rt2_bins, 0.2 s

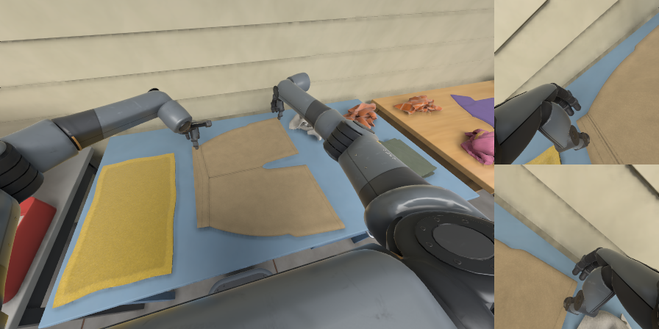R 795 -350 889, -1 0 -100, 100 0 -1, 45, tips 17 16 123, 26 78 125, 6 78 124, -15 78 121. L 680 66 897, 0 0 -100, -100 0 0, 46, tips 17 -16 124, 26 -78 124, 6 -78 124, -15 -78 121. Base. Head -14 52. Camera 123 -19 1390, 60 -15 -78, -25 -97 0

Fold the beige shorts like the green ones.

0 131 128 111 128 128 128 135 128 128 128 128 128 128 128 128 128 128 128 128 129 131 109 128 128 128 133 128 128 128 128 128 128 128 128 128 128 128 128 128 128 128 128 128
